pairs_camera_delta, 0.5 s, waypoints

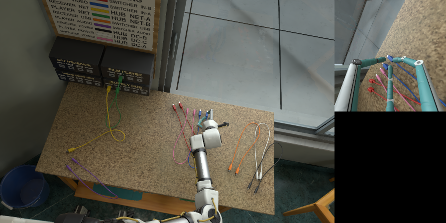R 220 30 1540, 6 -33 94, -17 93 33, 22, tips 0 -22 199, 13 7 199, -13 8 199. Base. Camera 1419, 8 -44 -89

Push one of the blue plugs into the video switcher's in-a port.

position x=+0 y=+2 z=+28 rotation rx=+0.1 ry=+0.2 rz=+0.0 grip=-1 thumb thumb_x=+0 thumb_y=+0 thumb_z=+0 index index_x=+0 index_y=+0 index_z=+0 middle middle_x=-1 middle_y=+1 middle_z=+0 | base forward=+0 left=+0 turn_left=+0.0
